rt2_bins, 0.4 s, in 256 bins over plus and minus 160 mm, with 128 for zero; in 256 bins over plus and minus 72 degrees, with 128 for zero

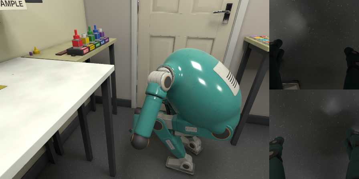R 312 -259 162, 0 0 -100, -93 37 0, 126, tips 0 -75 146, 12 74 146, -12 74 146. L 311 186 162, 0 -1 -100, 93 -36 1, 126, tips 0 75 145, 12 -74 147, -12 -74 147. Base. Camera -171 959 1056, 50 -74 -46, -83 -56 1

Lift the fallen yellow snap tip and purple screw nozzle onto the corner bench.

0 128 128 128 128 128 128 0 128 128 128 128 128 128 128 128 128 128 128 128 128 128 128 0 128 128 128 128 128 128 128 128 128 132 108 106
